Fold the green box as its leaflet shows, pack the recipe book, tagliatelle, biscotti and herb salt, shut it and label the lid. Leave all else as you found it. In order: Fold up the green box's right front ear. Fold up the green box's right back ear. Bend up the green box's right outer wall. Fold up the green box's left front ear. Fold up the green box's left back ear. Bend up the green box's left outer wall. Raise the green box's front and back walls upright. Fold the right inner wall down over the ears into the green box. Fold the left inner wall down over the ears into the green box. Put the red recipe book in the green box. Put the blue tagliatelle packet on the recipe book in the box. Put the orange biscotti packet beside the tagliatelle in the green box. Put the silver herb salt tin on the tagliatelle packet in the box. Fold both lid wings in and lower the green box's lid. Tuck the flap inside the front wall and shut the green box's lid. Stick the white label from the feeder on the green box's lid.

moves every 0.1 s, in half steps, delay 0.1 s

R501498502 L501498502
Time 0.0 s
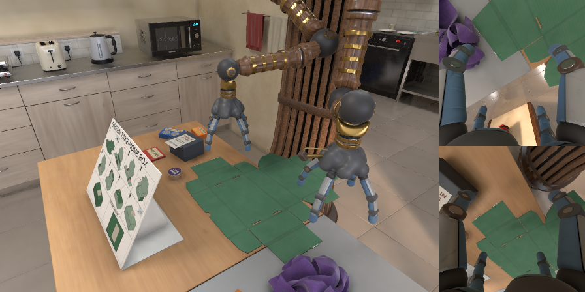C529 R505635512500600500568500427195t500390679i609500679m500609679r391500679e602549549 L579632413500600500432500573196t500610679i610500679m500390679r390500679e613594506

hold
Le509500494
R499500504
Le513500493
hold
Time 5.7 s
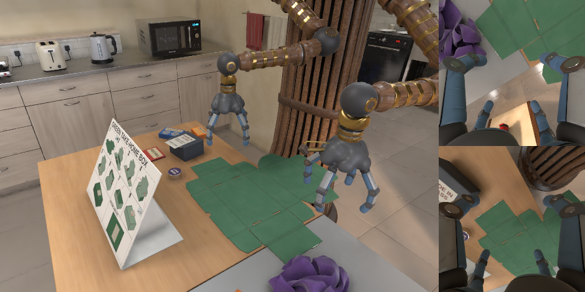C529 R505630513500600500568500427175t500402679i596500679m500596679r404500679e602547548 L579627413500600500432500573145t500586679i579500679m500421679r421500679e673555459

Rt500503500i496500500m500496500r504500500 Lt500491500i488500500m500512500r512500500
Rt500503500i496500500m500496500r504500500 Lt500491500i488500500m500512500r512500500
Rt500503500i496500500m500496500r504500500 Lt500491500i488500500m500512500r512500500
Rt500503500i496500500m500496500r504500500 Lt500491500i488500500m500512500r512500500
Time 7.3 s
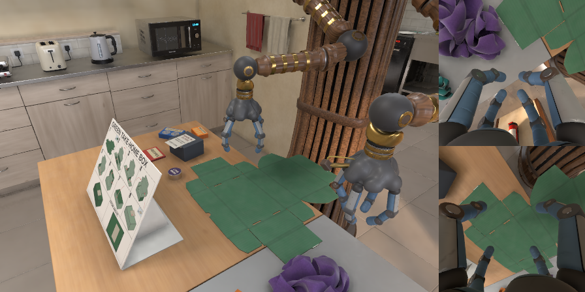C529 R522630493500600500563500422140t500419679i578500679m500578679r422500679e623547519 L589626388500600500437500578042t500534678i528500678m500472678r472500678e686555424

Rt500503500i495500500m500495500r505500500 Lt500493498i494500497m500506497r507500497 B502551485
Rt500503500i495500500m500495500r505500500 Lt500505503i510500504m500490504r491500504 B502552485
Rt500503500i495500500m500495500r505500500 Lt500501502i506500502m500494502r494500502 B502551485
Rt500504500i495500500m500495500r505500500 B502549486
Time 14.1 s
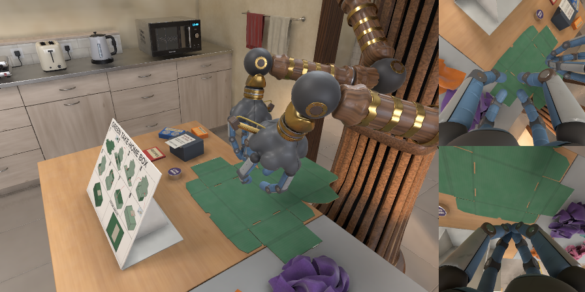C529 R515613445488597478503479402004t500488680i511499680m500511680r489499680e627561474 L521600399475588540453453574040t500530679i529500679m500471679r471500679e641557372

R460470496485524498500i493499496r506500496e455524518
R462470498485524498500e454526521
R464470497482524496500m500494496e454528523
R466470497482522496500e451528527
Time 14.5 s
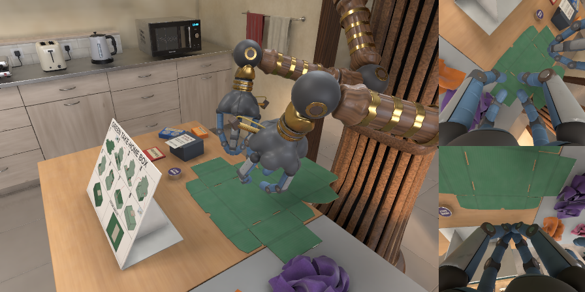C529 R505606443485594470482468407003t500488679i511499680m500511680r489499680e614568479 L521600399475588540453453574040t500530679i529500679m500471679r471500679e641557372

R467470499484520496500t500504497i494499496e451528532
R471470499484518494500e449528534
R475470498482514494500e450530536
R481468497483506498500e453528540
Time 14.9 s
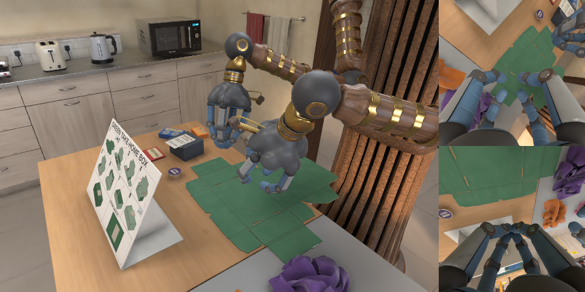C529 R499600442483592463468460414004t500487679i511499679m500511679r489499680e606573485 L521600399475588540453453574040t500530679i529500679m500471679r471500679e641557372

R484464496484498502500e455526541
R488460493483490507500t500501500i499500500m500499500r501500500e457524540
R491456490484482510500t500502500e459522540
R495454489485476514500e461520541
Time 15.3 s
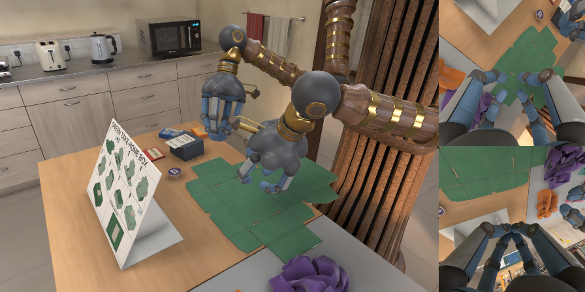C529 R495592439483587453469450419004t500487679i511499679m500511680r489499680e597579494 L521600399475588540453453574040t500530679i529500679m500471679r471500679e642557372

R501454487484472519500t500503499m500498499r502499499e465518540
R505456486487470520500t500504499i497499499e469516539
R507462486489470522500e469514537
R505470488493472519500t500501498i499499498m500499498r501499498e470512535
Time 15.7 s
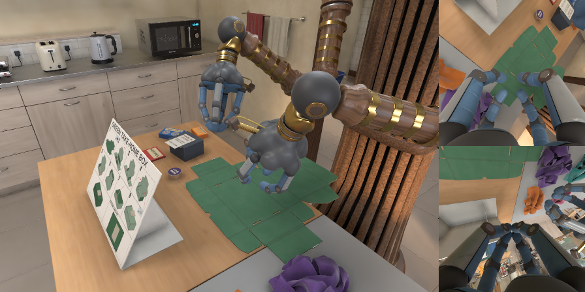C529 R495582435483580442492440420005t500487680i512499680m500512680r488499680e590583503 L521600399475588540453453574040t500530679i529500679m500471679r471500679e642557372

R505480488496478516500t500503497i495499496m501495496r505499496e473510532
R504492491499486511500t500503497e475508531
R503504495500492506500m501495497r505499497e477508529
R499514498503496503500t500503498e479508528
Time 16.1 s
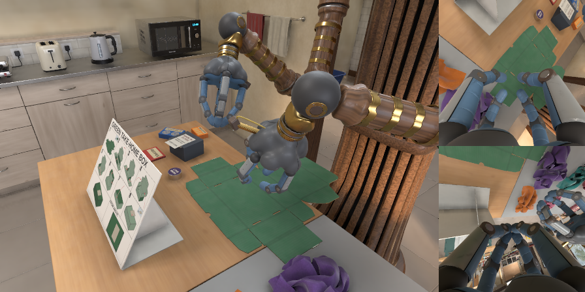C529 R496578432484577438513439422004t500487679i512499679m501511679r489499679e583587512 L521600399475588540453453574040t500530679i529500679m500471679r471500679e642557372

R499522498504500501500e478506527
R500528500506502500500e481506528
R502532501508502498500e482504527
R503532503508504498500t500503498e484504527
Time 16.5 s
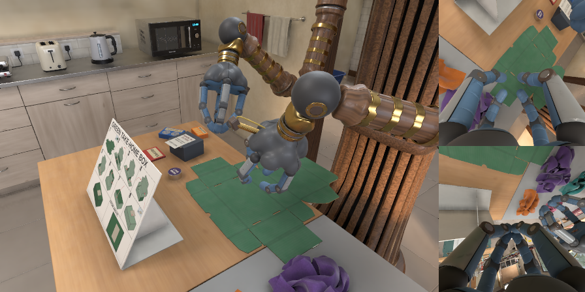C529 R496583431484579441514442420004t500487679i511499679m501511679r489499679e580588517 L521600399475588540453453574040t500530679i529500679m500471679r471500679e642557372

R505532503505504497500e484504527
R507528502504506493500e483504523
R507520502501512489500e483500521
R506514500498516486500e482500519
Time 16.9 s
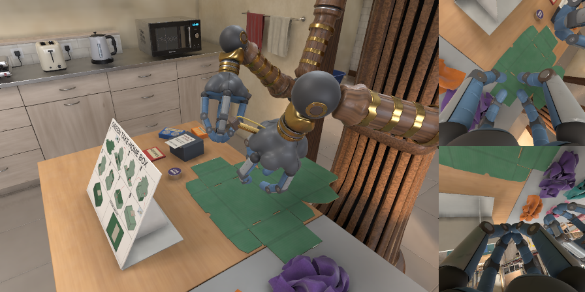C529 R497590431484582446509446416005t500487678i511499679m501511679r489499679e577589523 L521600399475588540453453574040t500530679i529500679m500471679r471500679e642557372

R504506499496520485500e477498516
R502496499493522481500e475496515
R500488500490526478500e471494514
R498484501491530473500e468492513
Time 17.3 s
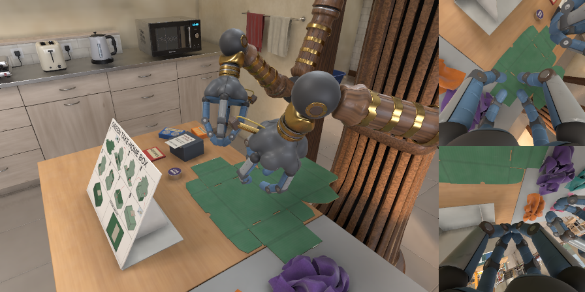C529 R497592430487583445486444418005t500487678i511499679m501511679r489499679e571589529 L521600399475588540453453574040t500530679i529500679m500471679r471500679e642557372

R496480501490530472500e466490513
R497478503491530473500e467490515
R498480507491532473500e469492516
R500482508490532472500e470492518
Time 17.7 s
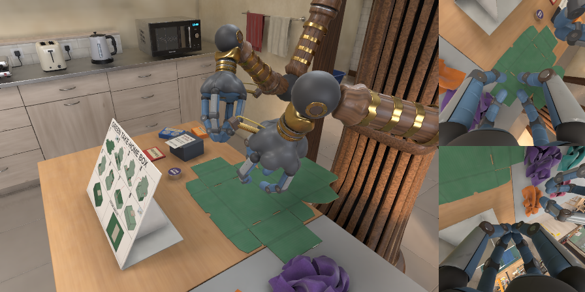C529 R497588430490582443459445427005t500487678i511499679m501511679r489499679e567588531 L521600399475588540453453574040t500530679i529500679m500471679r471500679e642557372

R498482509492530471500e468490519
R499486511494530470500r504500498e468488519
R500490515496530470500e471490522
R500492516496528470500e471490524
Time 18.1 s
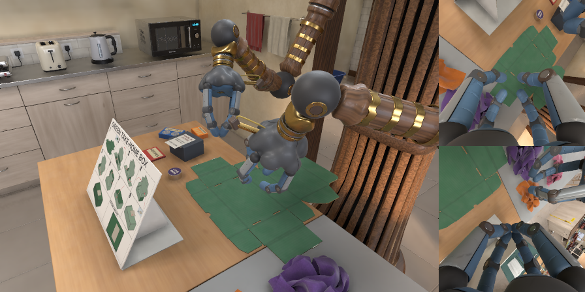C529 R497585432494581441428456446005t500487678i511499679m501511679r489499679e559586537 L521600399475588540453453574040t500530679i529500679m500471679r471500679e642557372

R503492518497528472500e472490526
R503496520499528471500e474490528
R503498520499528471500e476490525
R504500522501528471500e476490527
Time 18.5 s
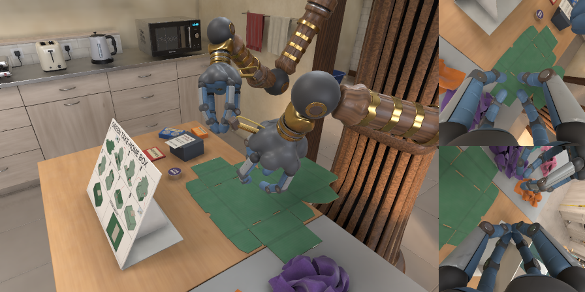C529 R497584435498581441412471462005t500487678i511499679m501511679r489499679e556585542 L521600399475588540453453574040t500530679i529500679m500471679r471500679e642557372

R504502524503528472500e476490527
R504504524503528472500e479490528
R506506523503526472500e479492530
R507508525503526472500e481492530
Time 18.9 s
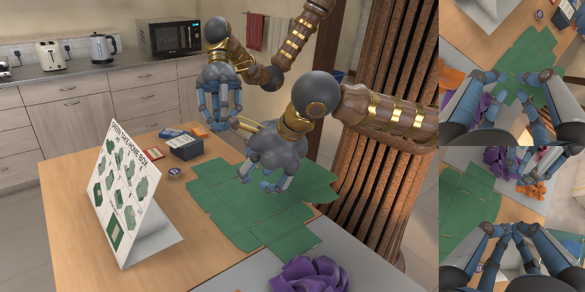C529 R498585440503582443401494486005t500487678i511499679m501511679r489499679e551583550 L521600399475588540453453574040t500530679i529500679m500471679r471500679e642557372

R507510527503526474500t500502499e483492529
R508510529505526474500e485490529
R510510528505526474500e485490529
R509510527506524476500e485490529
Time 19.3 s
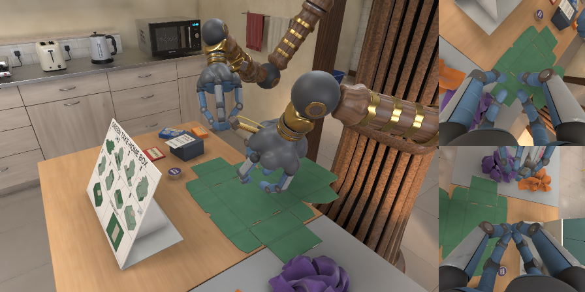C529 R499587446508583445401515507005t500487679i511499679m501511679r489499679e549582557 L521600399475588540453453574040t500530679i529500679m500471679r471500679e642557372

R509512527506522478500t500503498e484490527
R510514528508522477500e486490526
R510514528508524477500e488490526
R512512528506522478500e491490527
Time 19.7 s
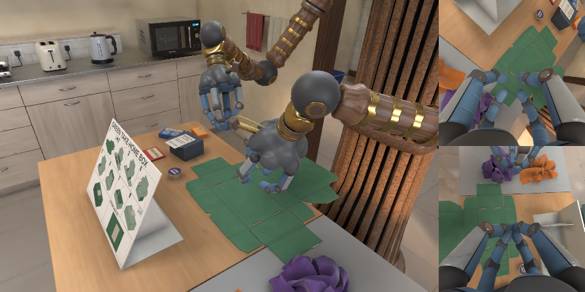C529 R501590451513584447407529524005t500487678i511499679m501511679r489499679e547581561 L521600399475588540453453574040t500530679i529500679m500471679r471500679e642557372

R512512528507520480500e490492525
R509512527507520480500e492492523
R511512526507520481500e492492523
R512512524507518481500e493492520
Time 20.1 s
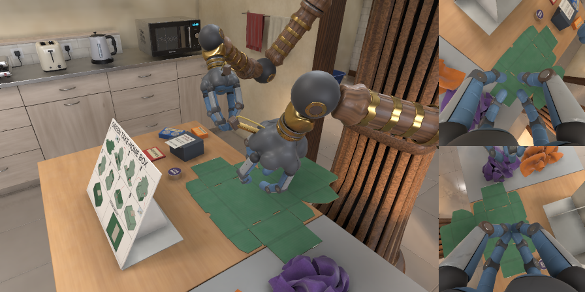C529 R503593457517584449418541541005t500487678i511499679m501511679r489499679e547580568 L521600399475588540453453574040t500530679i529500679m500471679r471500679e642557372

R512512524507516481500e493492519
R511512524508516483500e493490519
R512510522509516485500e494492518
R510508520507514488500e494492516
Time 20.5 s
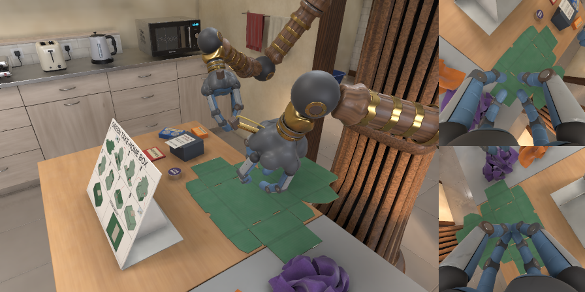C529 R505597462522585452431549554005t500487678i511499679m501511679r489499679e547579573 L521600399475588540453453575040t500530679i529500679m500471679r471500679e642557372

R509508518505512488500e494494516
R511508518505512488500e495494514
R508508516505512488500m500496498e495494512
R508506514506510490500e494494510
